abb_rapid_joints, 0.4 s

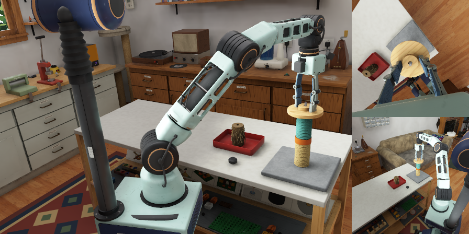R joints 66 40 37 58 -22 88 12, 428 -436 279, 0 0 -100, -74 -67 0, 56. Torso joints 284. Base. Camera -746 -307 726, 88 28 -38, 26 -96 -9
MoveAbsJ [66.4,39.8,37.1,58.2,-22.5,88.2,12.3], vmax, fine, tool0;
g_MoveTo 56.0;
Set_torso [283.7];
Set_base [0.0,0.0,0.0];

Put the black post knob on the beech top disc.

MoveAbsJ [65.8,39.5,36.9,56.7,-22.8,89.7,11.7], vmax, fine, tool0;
g_MoveTo 66.0;
